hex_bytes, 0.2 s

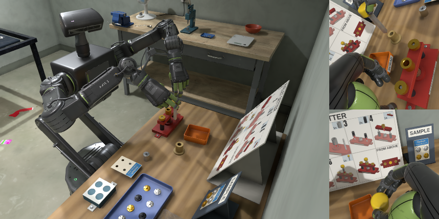R 36 555 822, 58 75 33, 49 1 -87, 24, tips 15 27 124, 24 67 125, 7 67 124, -10 42 56, -22 42 51. L 49 622 994, 1 100 1, -26 -1 97, 36, tips 15 -21 124, 23 -72 126, 6 -73 125, -10 -40 66, -21 -39 60. Base. Camera 761, 0 59 81, 100 0 0

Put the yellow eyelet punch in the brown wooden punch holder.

7729CC7EC800800800E578008008008008008008008008008008008008008008007FE8057FF8008008009FA800800800800800800800800800800800800800800800800800800
